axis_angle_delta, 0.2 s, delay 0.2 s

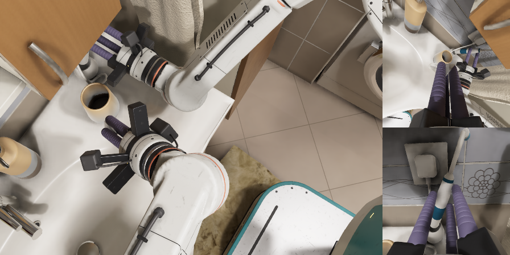R 802 -108 146, 100 1 7, -4 -70 71, 38. L 605 50 230, 76 -12 -64, 47 -58 67, 10. Camera 386 134 912, 14 -22 -96, -84 -54 0

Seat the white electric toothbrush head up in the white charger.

right position: 0.0 0.3 -1.7; rotation: -0.43 -0.76 -0.48 0.8; gripper: 0.0
left position: 0.0 0.0 0.0; gripper: 0.0
